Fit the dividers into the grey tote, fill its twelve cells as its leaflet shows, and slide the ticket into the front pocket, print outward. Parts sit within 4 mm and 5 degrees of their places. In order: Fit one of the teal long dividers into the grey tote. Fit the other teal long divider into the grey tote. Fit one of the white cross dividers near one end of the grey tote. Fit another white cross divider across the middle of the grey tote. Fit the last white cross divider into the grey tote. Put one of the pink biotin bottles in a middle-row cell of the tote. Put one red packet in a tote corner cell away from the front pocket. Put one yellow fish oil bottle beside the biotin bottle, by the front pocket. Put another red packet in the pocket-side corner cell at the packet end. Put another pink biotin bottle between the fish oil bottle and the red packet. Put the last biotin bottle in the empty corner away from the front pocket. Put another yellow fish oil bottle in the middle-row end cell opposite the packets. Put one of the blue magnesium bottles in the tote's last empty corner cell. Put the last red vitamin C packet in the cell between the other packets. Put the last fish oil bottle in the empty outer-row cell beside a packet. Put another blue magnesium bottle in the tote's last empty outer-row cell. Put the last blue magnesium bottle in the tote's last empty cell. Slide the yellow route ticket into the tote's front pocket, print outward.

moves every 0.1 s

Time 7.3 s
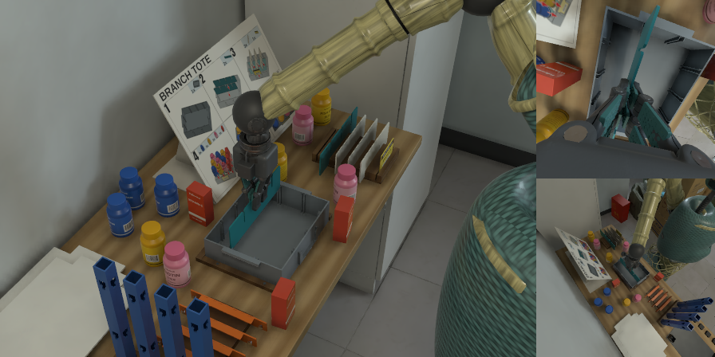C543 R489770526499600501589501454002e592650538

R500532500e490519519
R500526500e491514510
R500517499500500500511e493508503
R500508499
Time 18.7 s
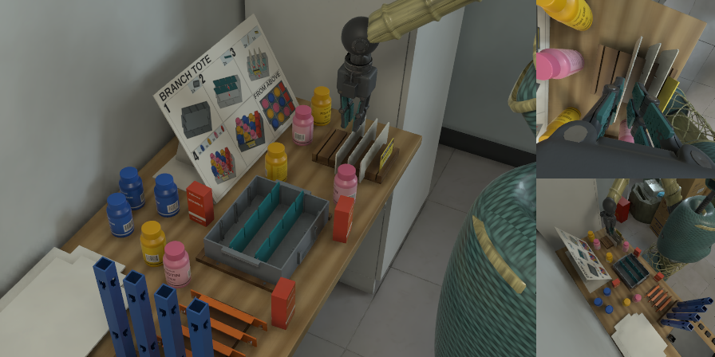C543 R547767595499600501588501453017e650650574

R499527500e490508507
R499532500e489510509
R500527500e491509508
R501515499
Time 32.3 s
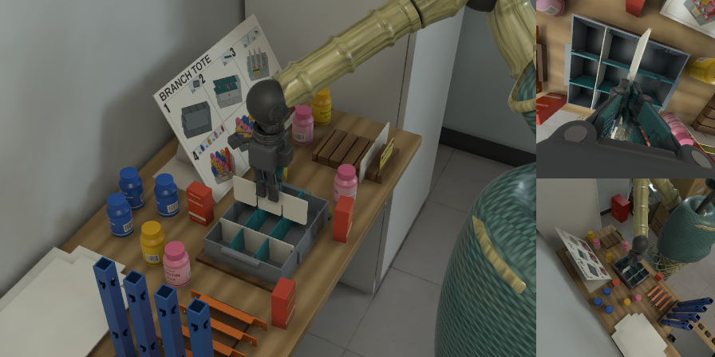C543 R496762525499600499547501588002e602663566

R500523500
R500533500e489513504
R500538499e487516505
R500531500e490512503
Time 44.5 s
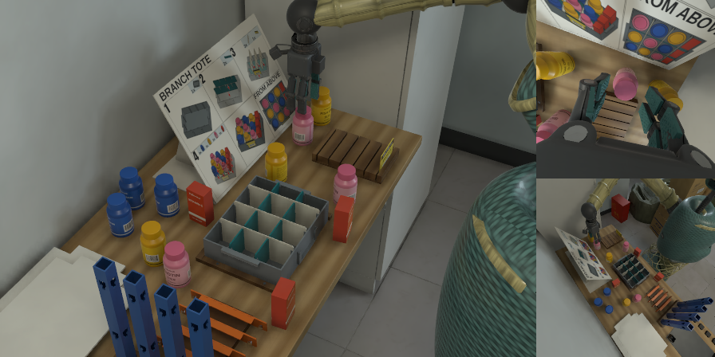C543 R517764612500600500547500588060e634680595

hold
R500500499
hold
hold
hold
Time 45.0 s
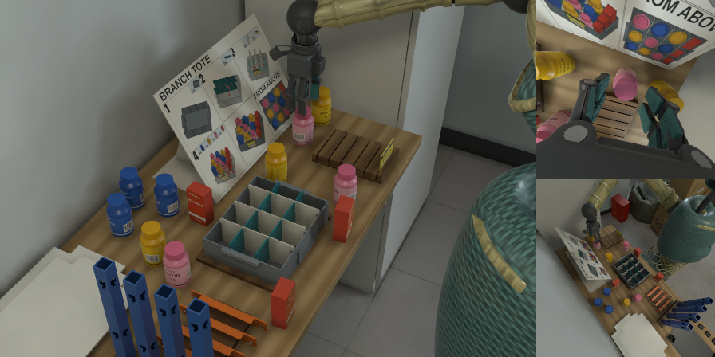C543 R517764612500600500547500588060e634680595

hold
hold
R500508500
R500516500
R500518500
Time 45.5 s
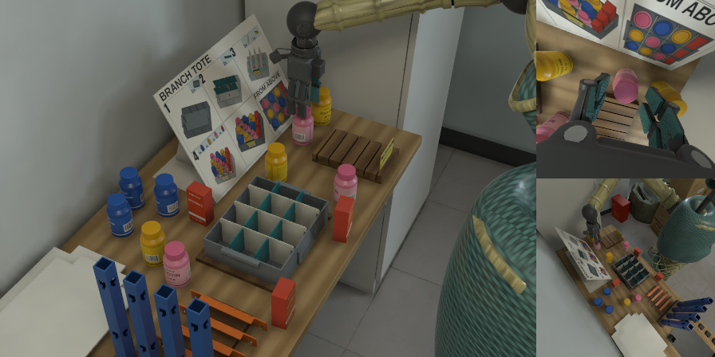C543 R517768611500600500547500588060e633681596

R500515500
R500508499
R500503500
R500500500
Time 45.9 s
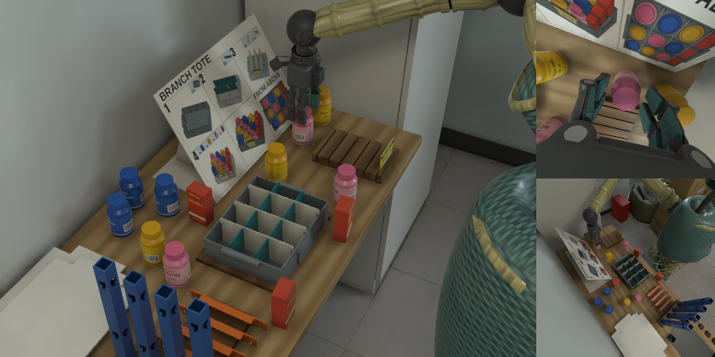C543 R517772612500600500547500588060e632683596

R500500500500500501474
hold
hold
hold
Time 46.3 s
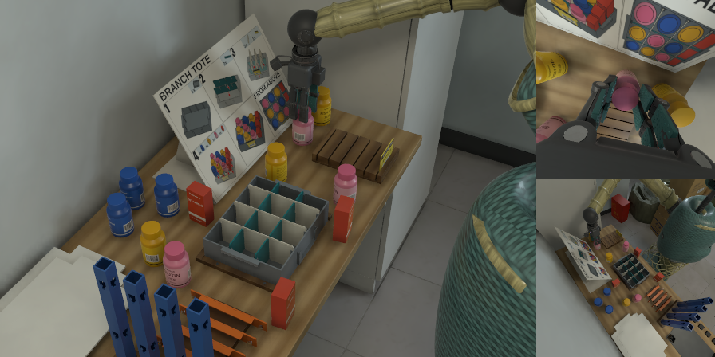C543 R517772612499600500547501588038e633683597

hold
hold
R500484499e502496498
R499467497e504490495
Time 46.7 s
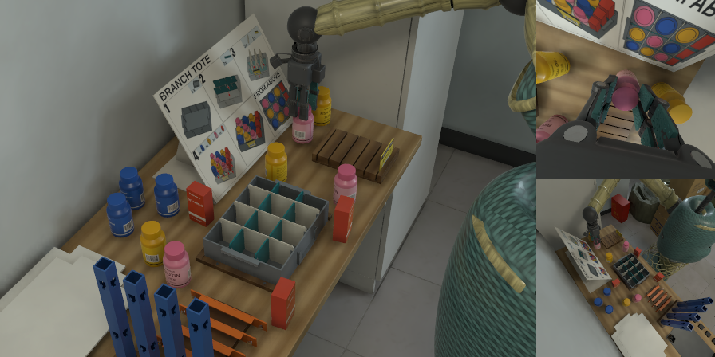C543 R517768611499600500547501588037e633682596

R498454491e503482490
R496451484e500478487
R492454473e497478485
R490462464
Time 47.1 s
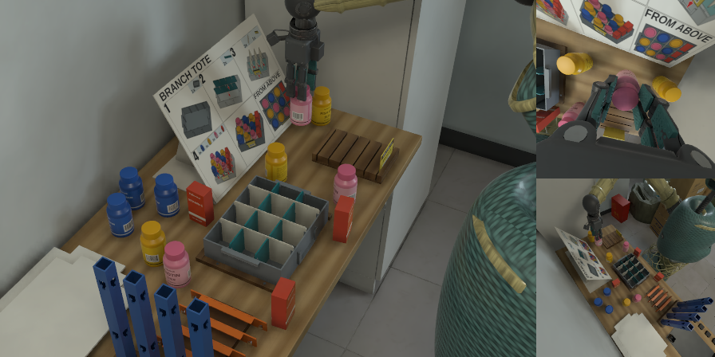C543 R515748603499600500547501588037e634674591

R488473456
R487482452e488483484
R487490449e486487485
R486496448e484489485
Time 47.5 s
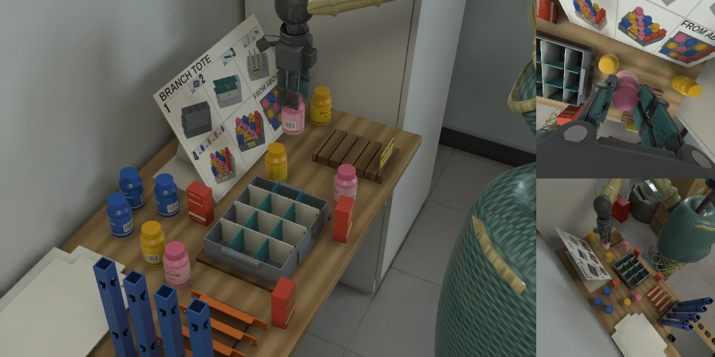C543 R509741582499600500547500588037e630666584

R486500447e482489484
R486501447e481490484
R487501447e480491483
R487501447e480491482
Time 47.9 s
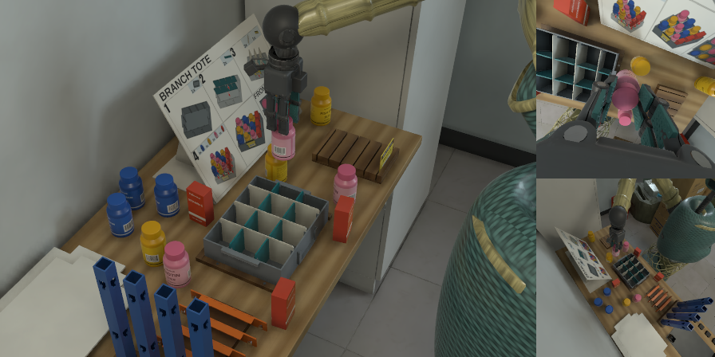C543 R503742559499600500547500588037e622661576

R486501447e478491480
R486501448e477492479
R486501448500500500500e477493478
R486501448e476494478
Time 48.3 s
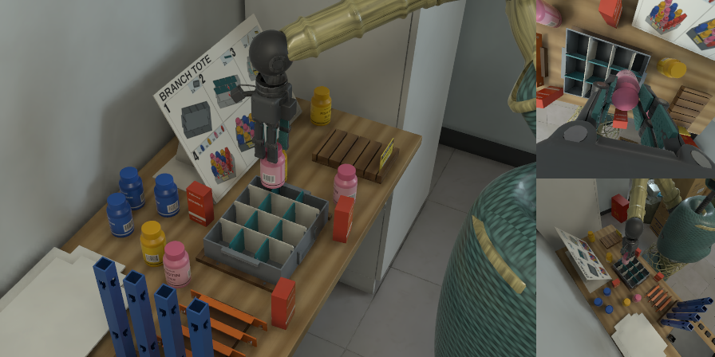C543 R497742536499600501547500588037e612657567

R487504449e476495478
R488507453e477496479
R492514467e482500486
R495517482e487504494
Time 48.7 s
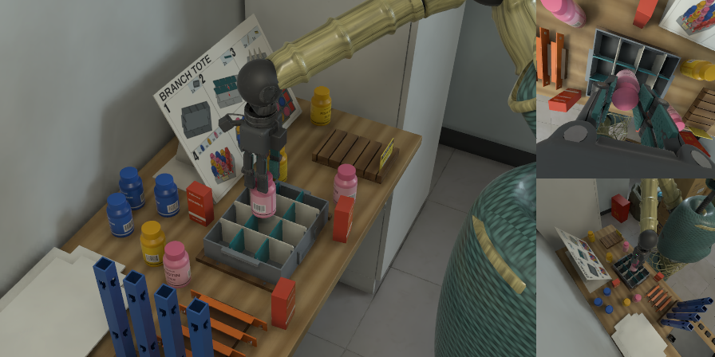C543 R493747518499600501547500588037e602655558

R498515494
R500509498
R501504499
R500502500
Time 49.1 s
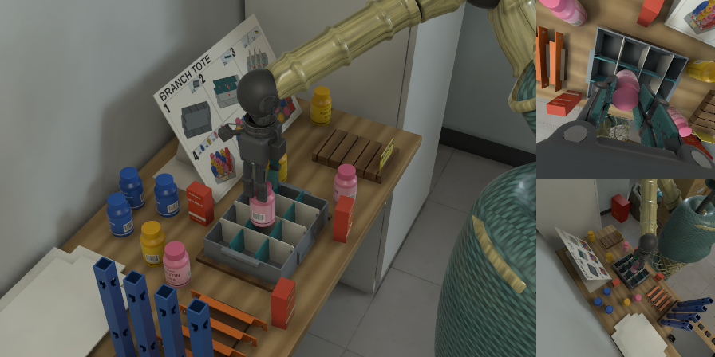C543 R492750517499600500547500588037e600657558

hold
hold
hold
R501503500
R500508500500500501500
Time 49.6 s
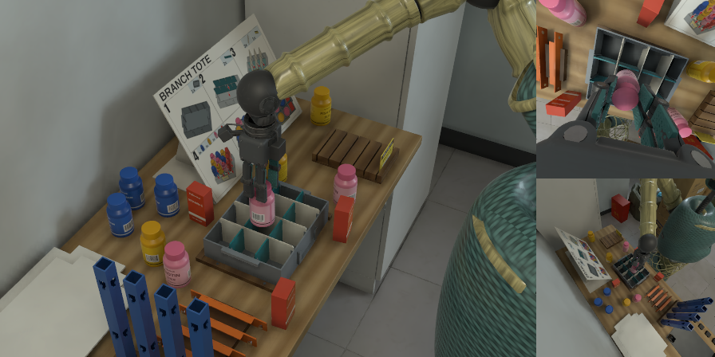C543 R492751518499600500547500588037e600657558

R500517500
R500524500e494509505
R500533500
R501538501
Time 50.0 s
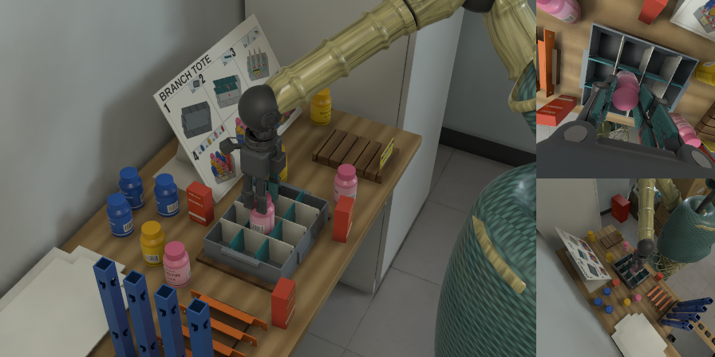C543 R492761518498600500547501588037e597660559

R501532500
R500520499500500500510e493509503
R500509500e497506504
Re500502502
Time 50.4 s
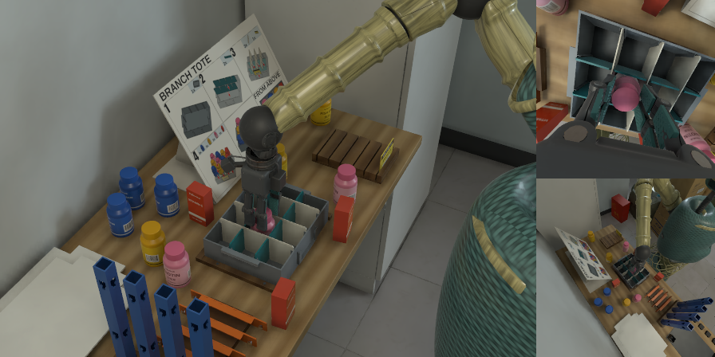C543 R492771518498600500547501588048e594664560

hold
hold
hold
hold
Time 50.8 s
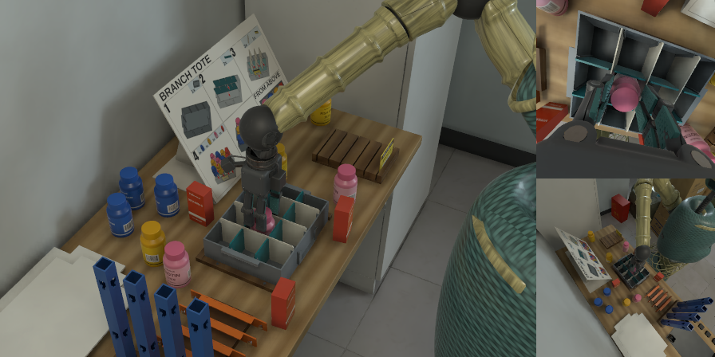C543 R492771518498600500547501588048e594664560

R499487501
R495474503500501500503
R483470509500502500503
R471475516500503500500e490506498
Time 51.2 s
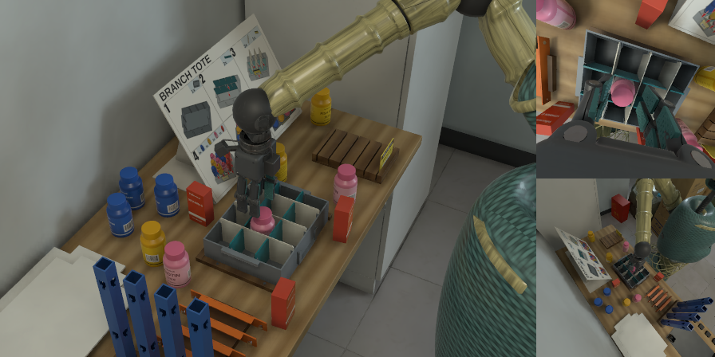C543 R488761521498600500548501588051e595662559

R462483521500503499500e482515499
R460490524500503499500
R459495524500503500500
R459497524500503501503
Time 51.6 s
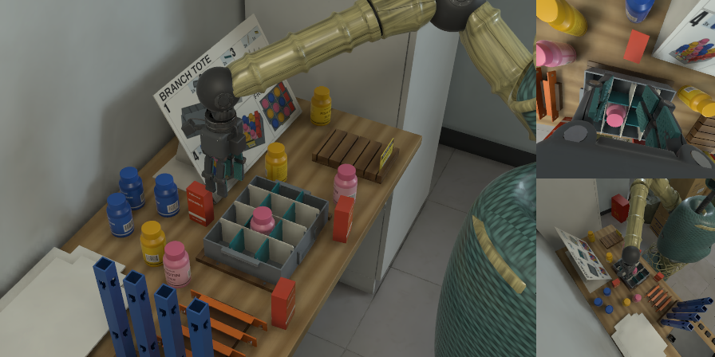C543 R470757531499600499552501585051e586669557

R461502523e473524494
R464507521501502500500e474526494
R475513515501502500500
R487516507
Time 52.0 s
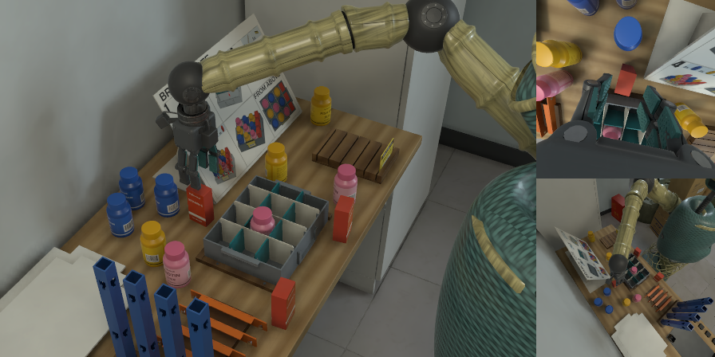C543 R458761539500600499555501584054e575679555

R495514502501501501500
R499509501
R500504500
R501502500
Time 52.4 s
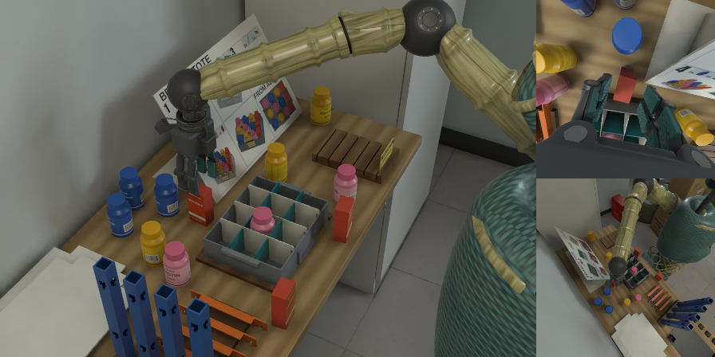C543 R457764539499600500555500583054e574681554

hold
R500500500
hold
hold
R499509499
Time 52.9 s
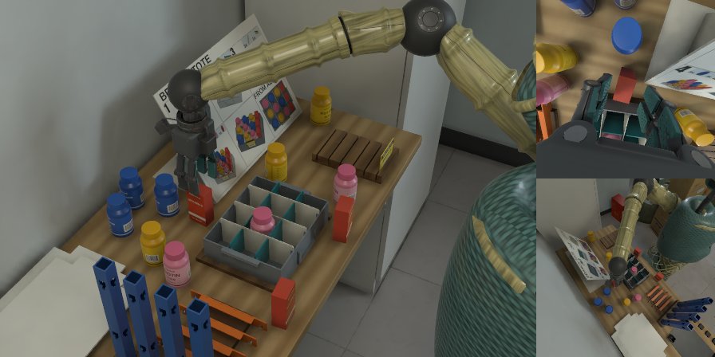C543 R457764539499600500555500583054e574681554

R498518498499499501500
R498522499e496511505
R500518500e497510505
R501511500
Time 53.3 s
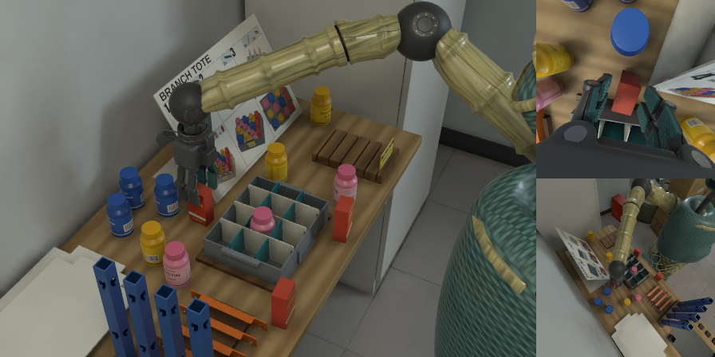C543 R456773538499600499555501584054e572685556

hold
hold
R500499500500500500476
hold
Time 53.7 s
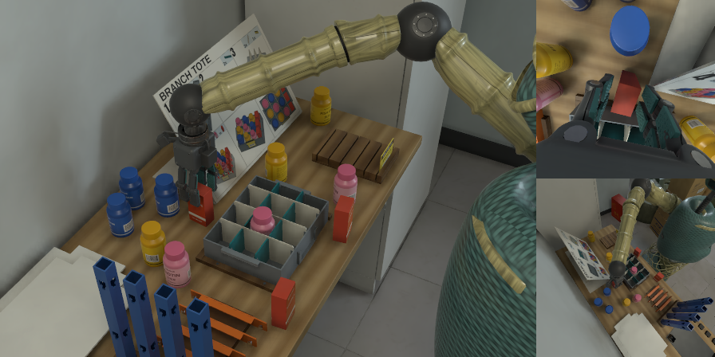C543 R456773539498600499555502584040e572685556

hold
hold
hold
hold
R501486500500499500500
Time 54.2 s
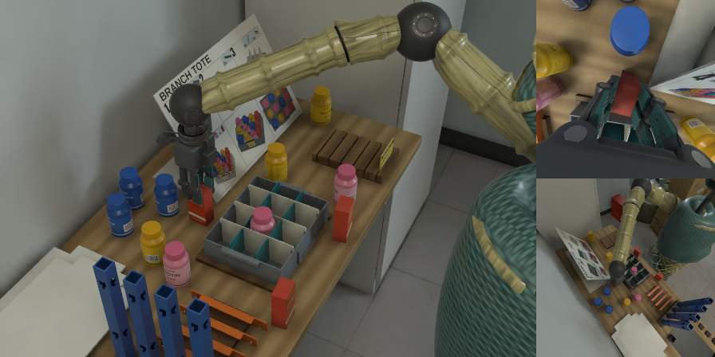C543 R456773539499600499554501584031e572685556

R504471501
R511460503500498500500e515480502
R519458506e522478507
R529463510500498500500e530475512
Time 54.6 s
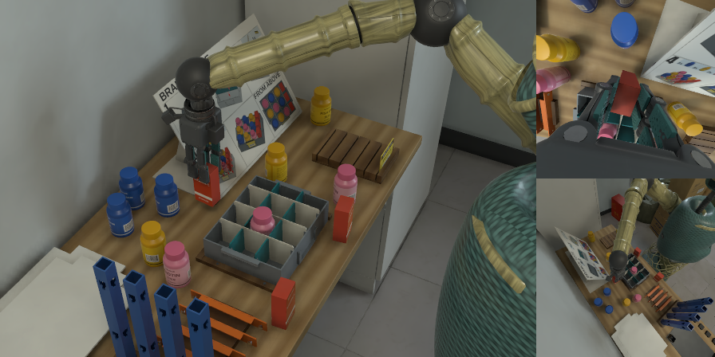C543 R462756541498600499552501585031e579677557

R537470512500497500500e536475516
R543477514500497499500e540477519
R545483515500498499500e542480520
R545490515500498499500e542484520
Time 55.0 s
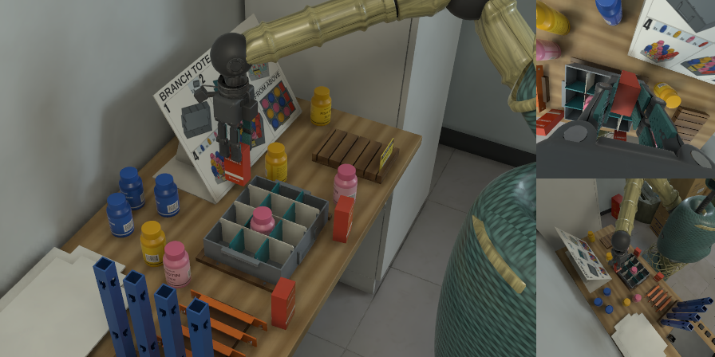C543 R481747546498600500549501587031e596667565

R542495514500498499500e538488518
R531505510499498499500
R517513505
R506514502
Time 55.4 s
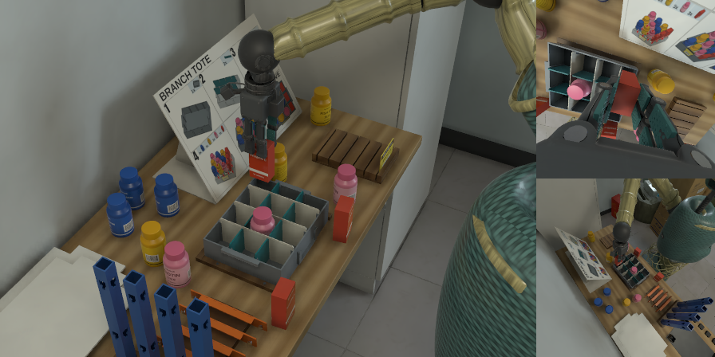C543 R492750550499600499547501588031e608664571

R501509500
R501505499
hold
R500501500
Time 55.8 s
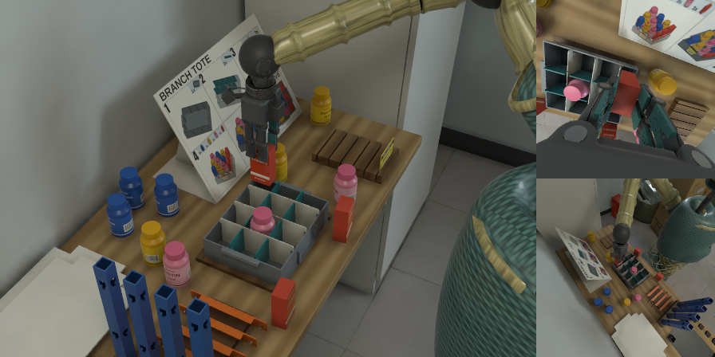C543 R492752550499600499547501588031e607664571

hold
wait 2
R500502500500499501500
R500505500500499502500
R501514500
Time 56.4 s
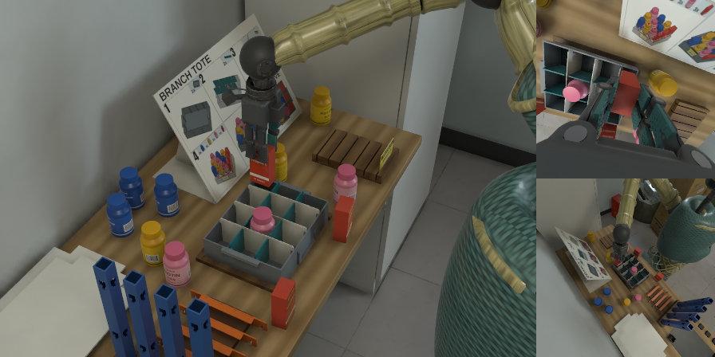C543 R492753550498600499546502589031e608665572

R501524500e497510507
R500535500
R500540500
R500538500499500500497
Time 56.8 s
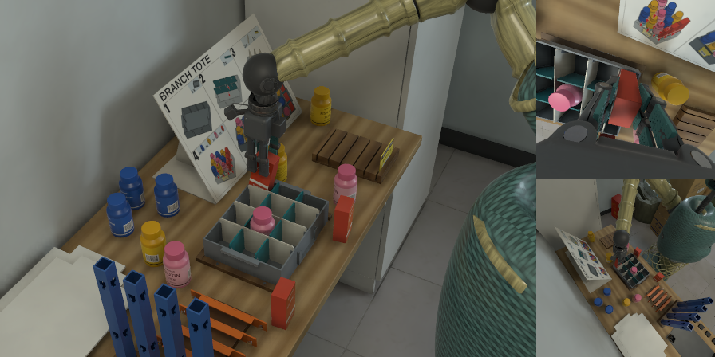C543 R492765550497600499546503589031e605669574

R499528501500501500509e493512505
R499514501e496507503
Re497503500
hold
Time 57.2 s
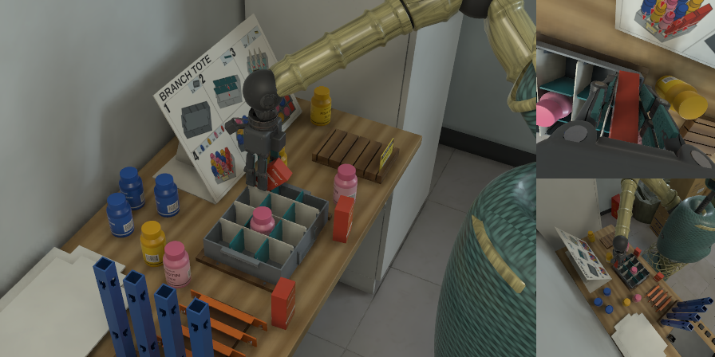C543 R492773550497600499547503588041e604672576

hold
hold
hold
R500500500
hold
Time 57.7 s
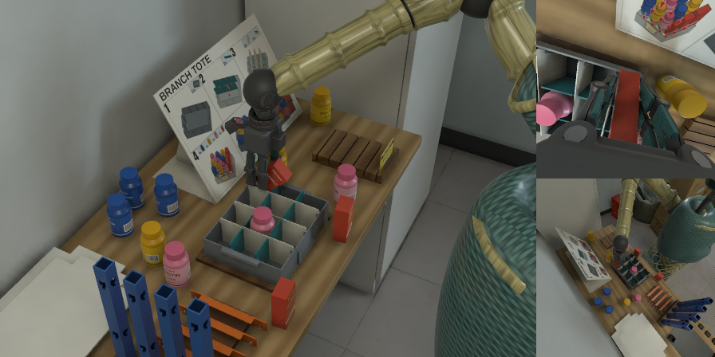C543 R492772550497600499547503588040e604672575

R500500500500500500513
R502498500
R504496500
R506495499502500505500
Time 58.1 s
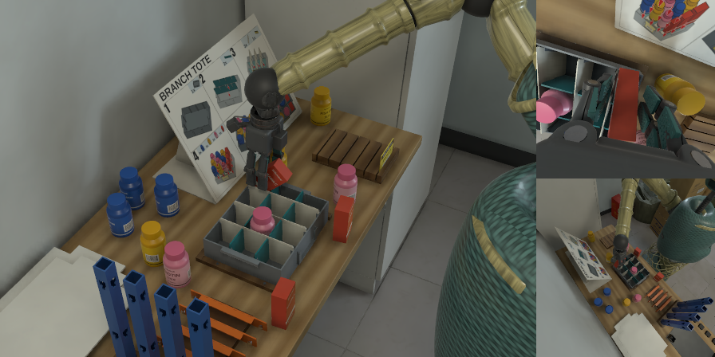C543 R493771550496600499547503588054e605671575

R507495498504500511500
R509494496506500515500
R511493496506500517500
R512493496507500518500e528471488
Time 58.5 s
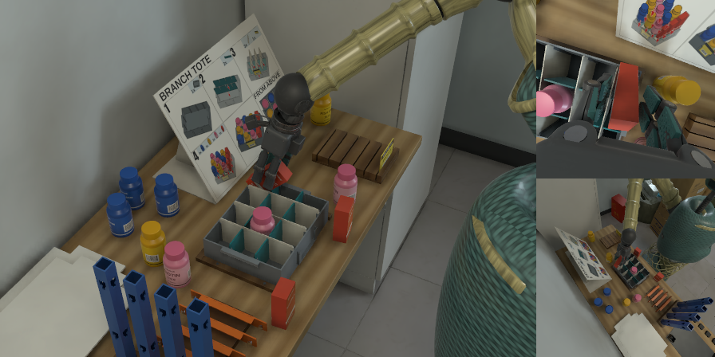C543 R497769549473596508546506589054e615661573

R512493496507500518500
R512493496507501518500
R511493495506501517500e515462461
R510493495506500515500e509466461
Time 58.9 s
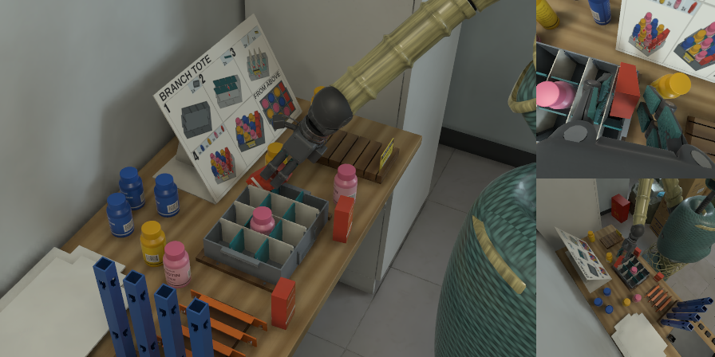C543 R502766547450585517545508589054e624646561

R509495497505500513500e507477472
R508496498504500512500e512495500
R508497497504500511500
R506496499504500510500
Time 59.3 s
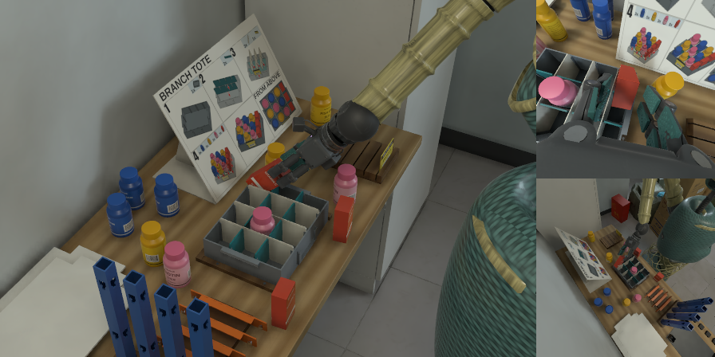C543 R506764546436573522543510590054e629643559

R502497498502500507500
hold
hold
hold
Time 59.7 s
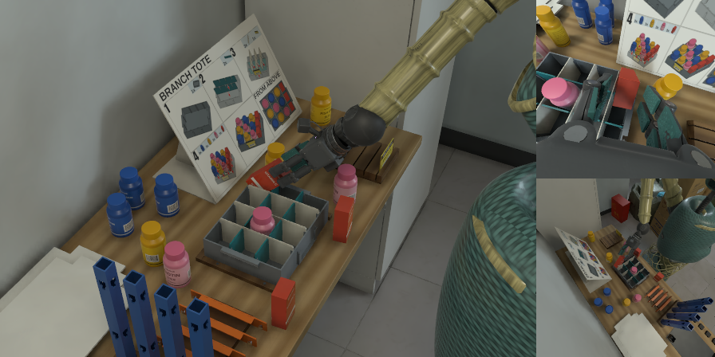C543 R506764545433570523543511590054e631646565

R495503501501500501500
R489505502502501502476
R491505501
hold
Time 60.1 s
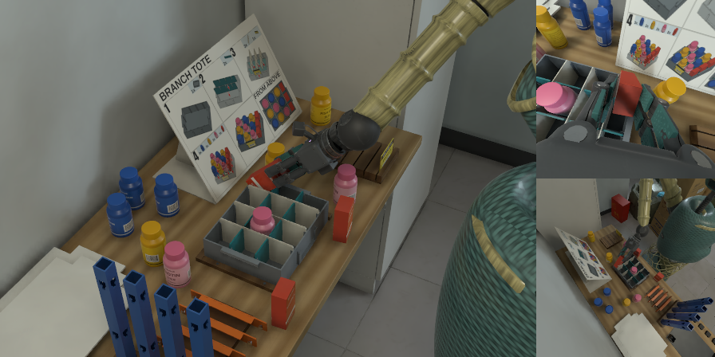C543 R503765546432569525543510590031e628649567

hold
hold
hold
hold
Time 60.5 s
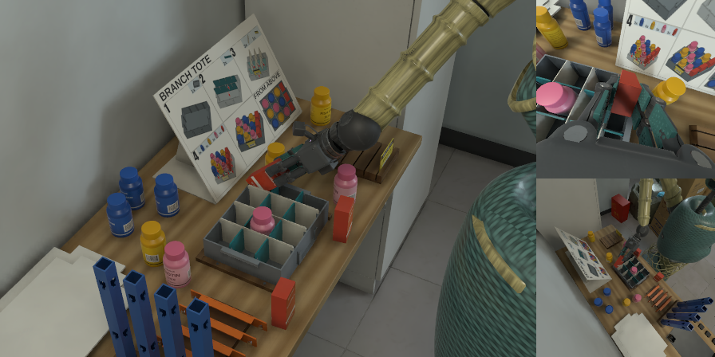C543 R503765546432569525543510590031e628649567

R500499500
hold
R500498500
R500490502499500496500
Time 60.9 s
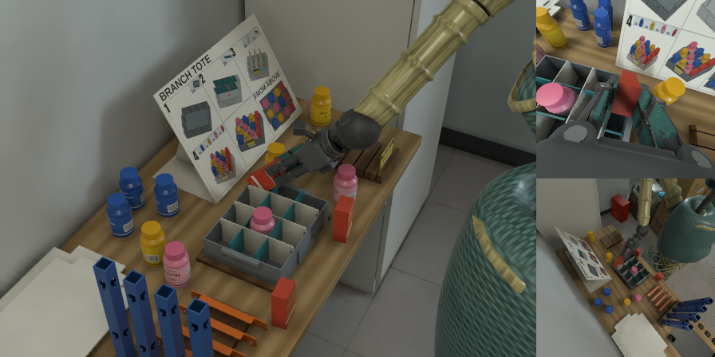C543 R503765546432569525543510589031e628649567

R500482503497500491500
R498481502496500490500e498466449
R495485502497500491500e498483472
R494489504497500490500e500501501
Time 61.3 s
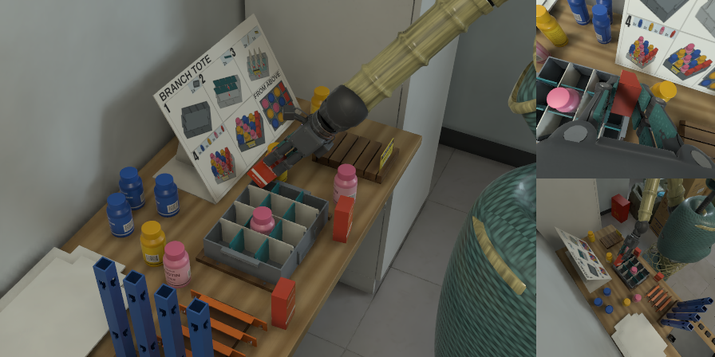C543 R502757547443579521544508589031e628637550

R494491504495500487500e500515523
R493493502494500485500e495521529
R491495502494500484500e488524529
R490496502494499483500e483526526
